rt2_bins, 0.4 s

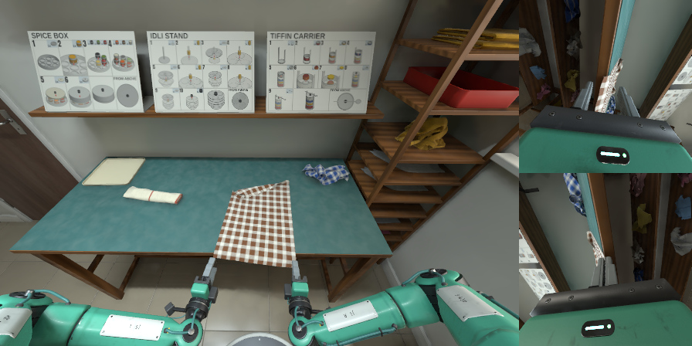R 412 -131 785, 97 -5 -22, -22 0 -97, 2. L 408 173 788, 97 -11 -22, 22 -2 97, 48. Base. Head 0 42. Camera 137 1 1495, 74 0 -67, 0 -100 0

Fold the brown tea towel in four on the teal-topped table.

0 128 128 128 128 128 128 255 151 127 125 128 128 128 171 128 128 128 128 128
